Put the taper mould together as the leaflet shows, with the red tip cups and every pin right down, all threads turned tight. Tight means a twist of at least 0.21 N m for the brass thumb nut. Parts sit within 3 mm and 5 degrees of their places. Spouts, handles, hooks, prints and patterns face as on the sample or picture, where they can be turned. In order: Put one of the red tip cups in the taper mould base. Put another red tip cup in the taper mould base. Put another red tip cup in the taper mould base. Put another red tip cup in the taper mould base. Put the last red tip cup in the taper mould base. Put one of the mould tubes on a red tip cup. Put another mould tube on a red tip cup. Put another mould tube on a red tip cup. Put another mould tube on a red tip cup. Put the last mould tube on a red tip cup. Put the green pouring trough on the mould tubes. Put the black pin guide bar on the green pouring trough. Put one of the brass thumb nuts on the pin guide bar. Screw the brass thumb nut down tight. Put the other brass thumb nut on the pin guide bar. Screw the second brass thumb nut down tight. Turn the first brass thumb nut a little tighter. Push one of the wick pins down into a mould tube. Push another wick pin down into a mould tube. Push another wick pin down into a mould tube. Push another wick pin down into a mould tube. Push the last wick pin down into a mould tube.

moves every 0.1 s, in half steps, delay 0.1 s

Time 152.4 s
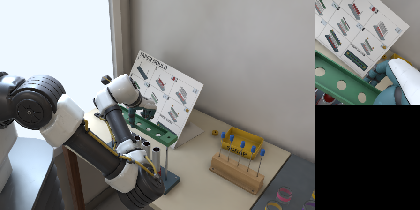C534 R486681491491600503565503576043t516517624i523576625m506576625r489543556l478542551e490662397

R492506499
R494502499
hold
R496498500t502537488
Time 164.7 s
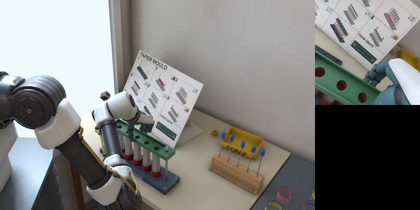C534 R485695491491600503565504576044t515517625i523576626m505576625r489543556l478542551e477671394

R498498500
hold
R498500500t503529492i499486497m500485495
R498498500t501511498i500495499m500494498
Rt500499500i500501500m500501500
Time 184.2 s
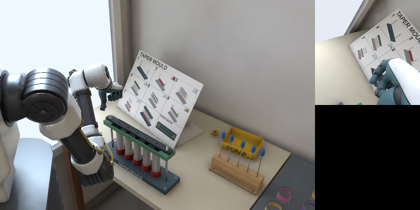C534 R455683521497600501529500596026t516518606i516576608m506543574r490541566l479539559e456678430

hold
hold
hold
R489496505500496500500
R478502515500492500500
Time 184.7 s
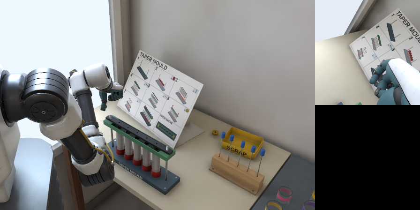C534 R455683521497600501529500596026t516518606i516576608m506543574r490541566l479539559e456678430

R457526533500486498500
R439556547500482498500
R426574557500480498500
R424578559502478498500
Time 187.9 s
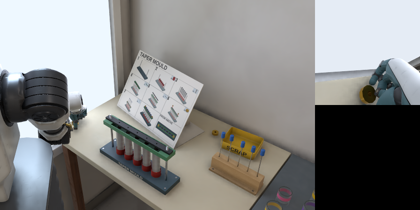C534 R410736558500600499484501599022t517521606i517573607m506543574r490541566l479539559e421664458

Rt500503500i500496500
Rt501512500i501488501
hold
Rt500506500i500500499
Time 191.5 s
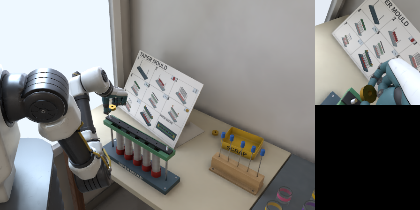C534 R461685515500600500550500587014t517526606i517566608m506545563r490543556l478542552e455679425

hold
hold
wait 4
R496498498
hold
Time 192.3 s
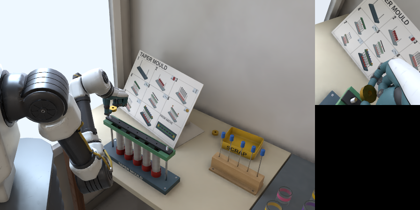C534 R461686514500600500550500587014t517526606i517566608m506545563r490543556l478542552e455679425

hold
R498496500
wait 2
R494500499
R490502497
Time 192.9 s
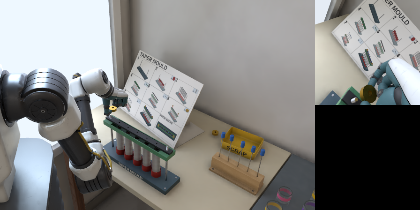C534 R461686514500600500550500587014t517526606i517566608m506545563r490543556l478542552e455679425

R487504495
R487504495
R487504495
R489506495
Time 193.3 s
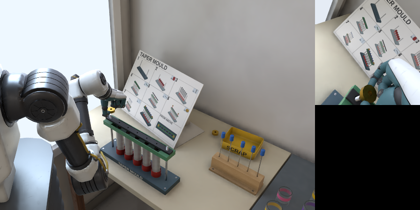C534 R459687514500600500550500587014t517526606i517566608m506545563r490543556l478542552e451680424

R492508497
R496510498
R498510498
R498510498
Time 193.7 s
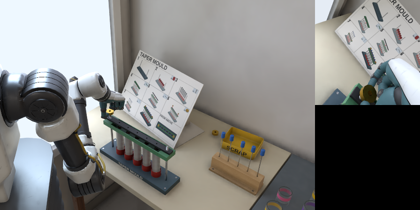C534 R458690513500600500550500587014t517526606i517566608m506545563r490543556l478542552e450681422

R498510500500502500500
R498508500
R498510500
R498510498
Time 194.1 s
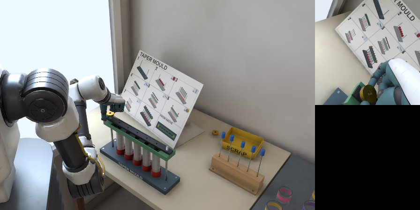C534 R458692513500600500551500586014t517526606i517566608m506545563r490543556l478542552e450681421

R498510498
R498496500
hold
R498496500
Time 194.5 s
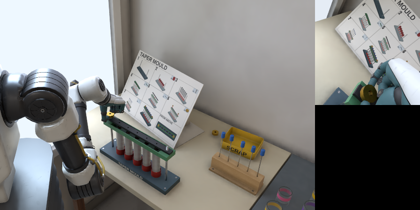C534 R458693513500600500551500586014t517527606i517566607m506545563r490543556l478542552e450681421

hold
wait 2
R496498500500514498500
R496498500500536498500
R494498501500570500500
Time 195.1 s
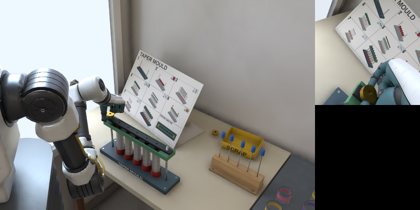C534 R459693513500600500555500583014t517527606i517566607m506545563r490543556l478542552e446681422

R496498498500592500500t500503499i501494498
R496498498500586500500t500501500i500498500
R496498500500560498500t500499500i500501500
R498498500498518498500t500497500i500502499
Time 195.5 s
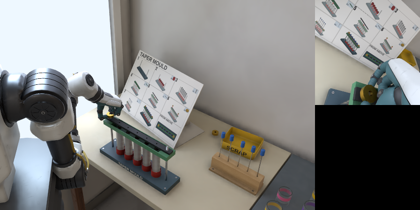C534 R458693513500600500589500545014t516526607i517567608m506545563r490543556l478542552e434680431

R498498500498480500500i500501499
R500498500500438500500
R500498498500410500500
R500496498500394500500i500501501m500499504r500499502l501498502
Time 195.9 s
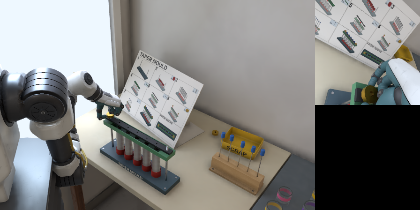C534 R458693514500600500579500561018t516524607i517568607m506545563r490543556l478542552e440681426

R500496500500388500500t501501500m500498507r500498506l500499503
R498496500502388502500i500501500m500498507l501498505
R498496500500390502500m500500506l500500503
R496496500500390502500r500500502l500500503
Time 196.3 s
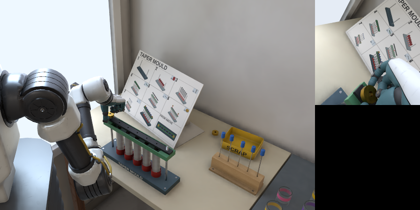C534 R458693514501600500519500598017t517524607i517569608m506543570r490541562l478540556e469676417

R494496501500388502500m500500503r500500502l500500502
R494496501500388502500m500500502r500500502l501499503
R496496500498390502500r500500502l501500501
R496496502498394502500r500500502l501500501
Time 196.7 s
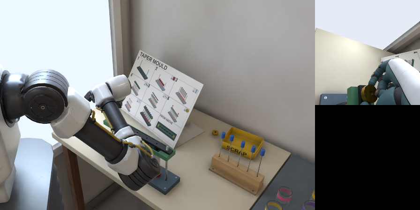C534 R458693514501600500448501585017t517524607i517569607m506543574r490540564l479539559e495659420

R496496502500394502500
R496496502500392502500
R496494500500392502500t500505500i500496500
R494494501498410502500i501490501
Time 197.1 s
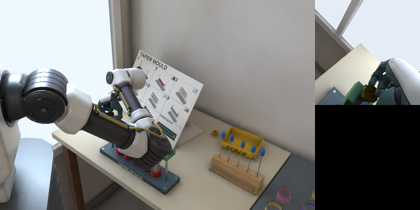C534 R458693514501600500405501532017t517525607i517569607m506544574r490540566l479539559e492657434

R496494500498438502500t500501500i501495500
R496496500498480500500i500500499
R500498498500518500500t499503498i500499498m500500499r500500499l500500499
R502498498500560498500t500506497i501496497m500500497r500500497l500500497
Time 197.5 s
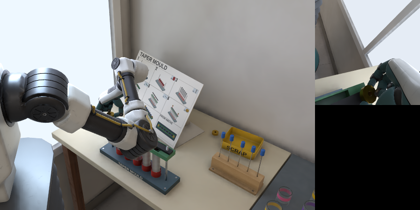C534 R457693514500600499400500500014t518525607i518566608m506544574r490540566l479539559e488658440

R502498496500592498500i501495498
R500496496500608498500t501506498i501493498m500500497r500500497l501500497
R498496496502608500500m500500497r500500497
R498496498502608500500m500500497l500500498
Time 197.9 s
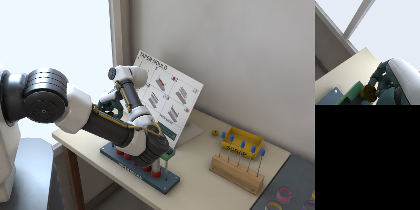C534 R458693514501600499416501554012t517527606i518566608m506544570r490540562l479539556e497655425

R498498498502608500500t501506498m500500497r500500497l500500498
R498498498502610500500
R498498498502612498500m500500497r500501497l500501498
R498498498500616498500
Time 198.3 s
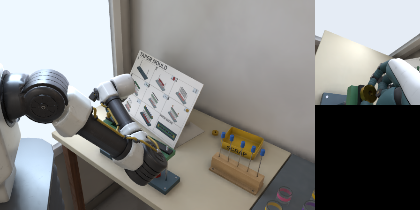C534 R458693514499600500471500596012t517527607i517565608m506544567r491540559l479540554e484668417

R496498498500618498500m500500497l500501498
R496498498500616498500m500501498r499501499
R496498498500618498500
R496498498498622498500i501494497m500501499l500501499
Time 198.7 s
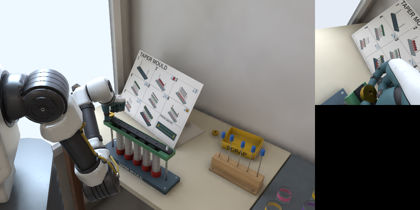C534 R458693513499600500544500590012t517527607i517565608m506544563r490542557l479541552e449681421

R496498498498608498500t501503499i501497499
R496496500498578496500t500499500i500500501m500499501r501500500l500500501
R496496500500534498500t500497500i500502500m500499501l500499501
R498498500500496498500t500496500i500503500
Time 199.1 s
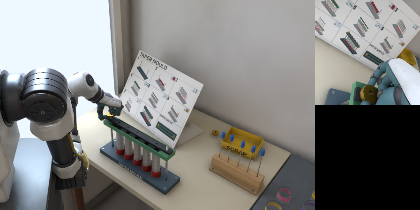C534 R458693513500600500588500547014t516526607i518566608m506544563r490542557l478541552e435680430

R498498500498450500500i500502499
R500498500498410500500t500499500i499502500m500500501r500499501
R500496498500388500500t500501500m500499505r499499502l501498503
R500496498502382500500m500500506r499499506l501499505
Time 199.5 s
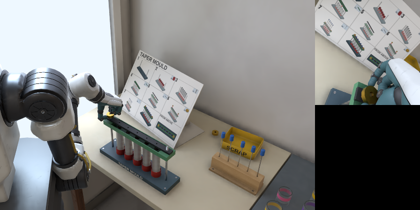C534 R458693514500600499565501576018t516523607i517569608m506544564r491541557l478541552e447681423

R498496500502384500500m500500506
R496496500500384500500t500501499m500500504r500500504l500500503
R494496501498384502500r500500502
R494496501498386502500l500500501
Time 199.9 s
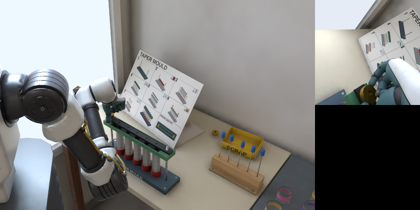C534 R459693514501600500495500600017t517524607i517569608m506543571r490540563l478539557e480671417

R496496500498390502500m500500501r500500501
R496498500500392502500
R496496502500394502500m500500501r500500501l501500501
R496496502500394502500m500500501r500500501
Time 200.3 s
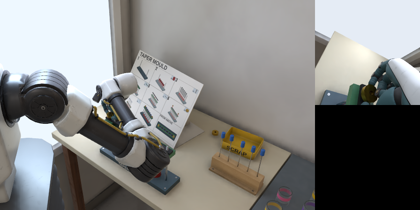C534 R458693514501600500429501571017t517525606i517569608m506543573r490540564l478539558e497656424

R496496502498390502500m500500501r500500501
R496496500498396502500t501509500i501495499m500500501r500500501l500500501
R494496501498418502500t501510500
R496496498500454502500t501503501i501495500
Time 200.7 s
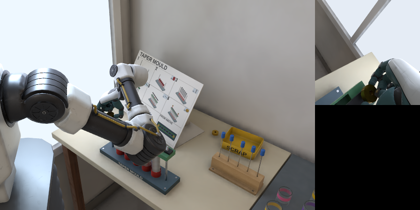C534 R458693514501600500401501511012t517528607i517567608m506543574r490540566l479539559e489658439

R496496498500494500500t499498499i500499499
R498498498500536500500t499501498i500497498m500500498r500500498l500500499
R500498498500574498500t500505497i501495497m500500497r500500497l501500497
R502498498500600498500m500500497
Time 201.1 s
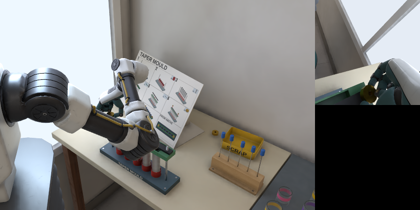C534 R458693514500600500401500512013t517526606i517566607m506543573r490540565l479539559e492657435

R500496498500608500500t501507498i501494499m500500497r500500497l501501497
R498496498502608500500t501506498m500500497r500500497
R498496498502608500500m500500497l500500498
R498498498502608500500m500500497r500500497l500500498
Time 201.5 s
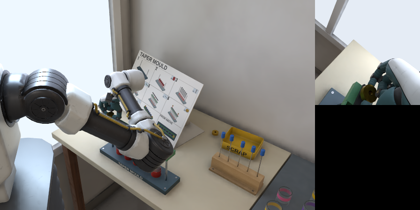C534 R458693514500600499431501573012t517527606i518565608m506543569r490540561l479540555e496657421

R498498498502610500500
R498498498500612498500m500500497r500501497l500501498
R498498500500614498500
R498498500500616498500
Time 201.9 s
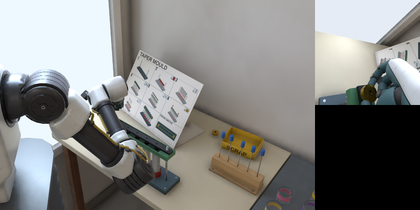C534 R458693514499600500497500600012t517528606i518566608m506543565r490541558l479541553e472675417

R498498498498618498500m500501498r500501498l500501498
R496498498498620498500
R496498500498618498500t500504498i500496498r500501499l500500499
R496498500498596496500t500502499i500499499m500500501r500500501l500500501
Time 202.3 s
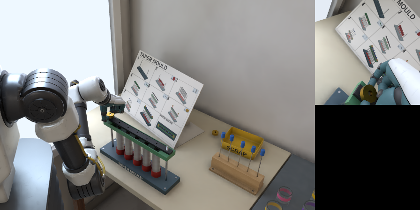C534 R458693513499600501567500574012t517528607i518565608m506544563r490542556l478542551e441681425

R496498500498566496500t500499500i500501500m500499501r500499501
R498498500498534498500t500496500i500503500m500499501l500500501
hold
Ri500502500
